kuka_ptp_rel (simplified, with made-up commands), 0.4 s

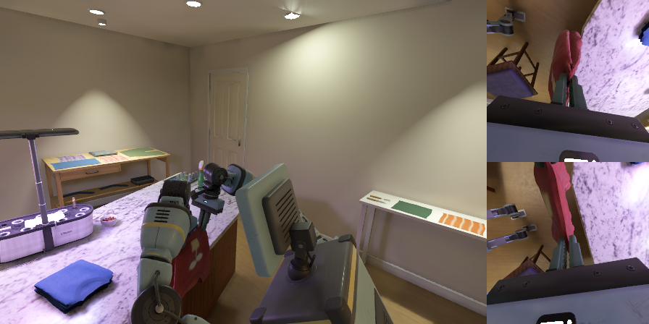R joints 158 18 -86 73 -63 100 -29, 521 -59 255, 14 19 -97, 99 0 14, 6. L joints 151 20 -73 76 110 -105 -27, 520 64 255, 14 -23 -96, 99 -1 15, 7. Torso joints 311. Base. Camera 36 630 727, 42 -87 -25, -90 -44 5

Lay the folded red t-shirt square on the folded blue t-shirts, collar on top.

R: PTP_REL {A1 0.29, A2 0.55, A3 0.20, A4 1.02, A5 0.18, A6 -0.05, A7 0.56}
R: GRIP(6.7)
L: PTP_REL {A1 0.29, A2 0.05, A3 0.14, A4 0.66, A5 0.19, A6 -0.03, A7 0.67}
SET_base({forward 81.4, left 15.1, turn_left 1.50})
